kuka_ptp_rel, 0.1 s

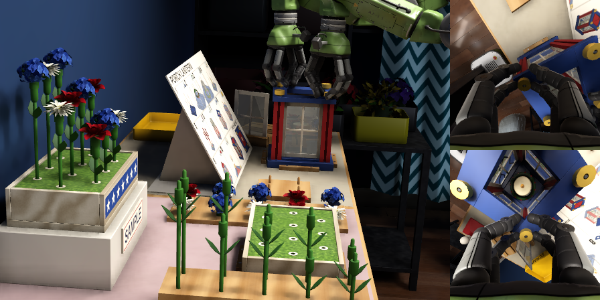R joints -14 42 10 56 128 142 98, 622 -44 198, -4 5 -100, 75 67 0, 9, tips 18 -13 144, 18 11 144, -18 19 146, -18 -17 146. L joints -18 -5 67 49 120 142 -69, 520 77 197, 4 6 -100, 87 -50 0, 12, tips 18 14 146, 18 -14 146, -18 -19 146, -18 17 146. Torso joints 842. Base. Camera 620 1903 537, 8 -96 -26, -100 -9 3

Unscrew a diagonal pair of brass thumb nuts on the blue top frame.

R: PTP_REL {A1 0.02, A2 -0.69, A3 1.93, A4 -1.69, A5 -0.87, A6 0.40, A7 -12.41}
R: GRIP(0.0)
L: PTP_REL {A1 0.03, A2 0.67, A3 -1.29, A4 0.95, A5 -2.29, A6 2.99, A7 9.37}
L: GRIP(0.0)
L: SET_thumb({thumb_x 0.0, thumb_y -1.8, thumb_z -0.7})
L: SET_index({index_x 0.0, index_y 2.0, index_z -0.7})
L: SET_middle({middle_x 0.0, middle_y 2.4, middle_z -0.7})
L: SET_ring({ring_x 0.0, ring_y -2.1, ring_z -0.7})
